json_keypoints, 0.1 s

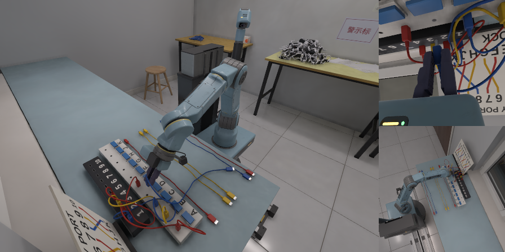R 170 -627 91, 0 -61 -79, 100 0 -1, 11. Base. Camera 478 -782 555, -55 58 -60, 72 70 2
{"arm": {"points": [170.7, -553.5, 186.3, 154.8, -626.9, 91.4, 185.6, -626.8, 91.2]}, "base": [0.0, 0.0, 0.000]}

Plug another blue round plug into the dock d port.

{"arm": {"points": [168.6, -563.6, 170.6, 156.4, -637.8, 76.2, 181.4, -637.7, 76.2]}, "base": [-0.1, 0.0, 0.000]}
